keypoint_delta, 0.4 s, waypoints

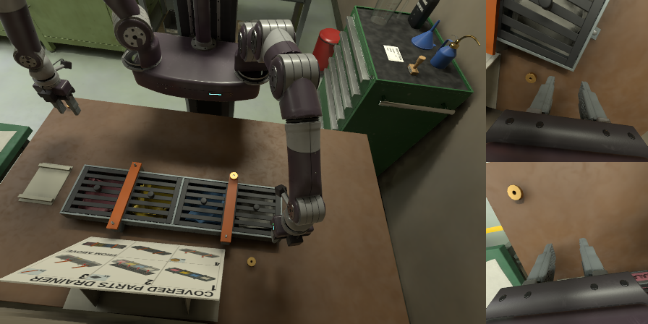R -577 707 633, 0 100 -1, 100 0 -9, 43. L 173 700 191, 0 100 1, 99 0 14, 42. Base. Camera 812, 7 85 53, 100 -8 0

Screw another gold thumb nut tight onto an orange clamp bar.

R474518590498500503498501503 L472519479500500500501500496 B500500500
